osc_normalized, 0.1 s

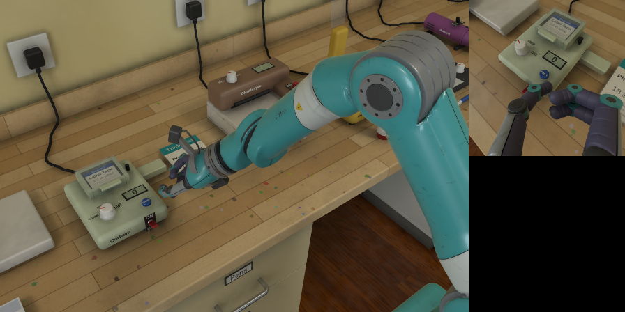R 556 180 85, 58 50 -65, 65 -76 0, 0, tips 0 0 122, 10 9 91, -10 9 91. Camera -12 435 702, 61 -44 -66, -58 -81 0

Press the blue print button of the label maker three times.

[0.030, 0.041, -0.037, 0.000, 0.000, 0.000, 1.00, 0.000, 0.000, 0.000, 0.000, 0.000, 0.000, 0.000, 0.000, 0.000]
